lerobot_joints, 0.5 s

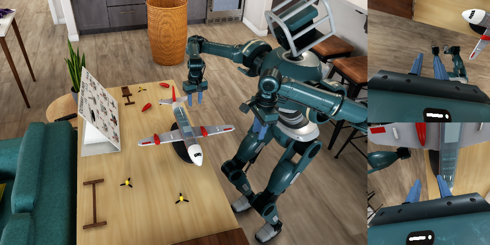R joints 86 61 -77 123 -86 98 -22, 372 -237 201, -1 1 -100, 99 -11 -1, 41. L joints 135 49 -108 103 -59 100 -143, 404 230 377, 1 0 -100, -26 -96 0, 29. Torso joints 375. Base. Camera 1022 782 1069, -39 -67 -64, -87 50 1
{"right_j1.pos": 86.0, "right_j2.pos": 61.2, "right_j3.pos": -77.3, "right_j4.pos": 123.0, "right_j5.pos": -85.8, "right_j6.pos": 98.4, "right_j7.pos": -21.6, "right_grip.pos": 37, "left_j1.pos": 135.2, "left_j2.pos": 49.2, "left_j3.pos": -108.1, "left_j4.pos": 102.9, "left_j5.pos": -58.6, "left_j6.pos": 100.0, "left_j7.pos": -143.4, "left_grip.pos": 26, "t1.pos": 375.1, "forward.pos": 0.0, "left.pos": 0.0, "turn_left.pos": 0.0}

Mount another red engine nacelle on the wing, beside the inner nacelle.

{"right_j1.pos": 84.4, "right_j2.pos": 82.6, "right_j3.pos": -73.4, "right_j4.pos": 120.9, "right_j5.pos": -84.3, "right_j6.pos": 100.1, "right_j7.pos": -54.3, "right_grip.pos": 37, "left_j1.pos": 135.2, "left_j2.pos": 49.2, "left_j3.pos": -108.1, "left_j4.pos": 102.9, "left_j5.pos": -58.6, "left_j6.pos": 100.0, "left_j7.pos": -143.4, "left_grip.pos": 26, "t1.pos": 375.1, "forward.pos": 0.2, "left.pos": 0.2, "turn_left.pos": 0.0}
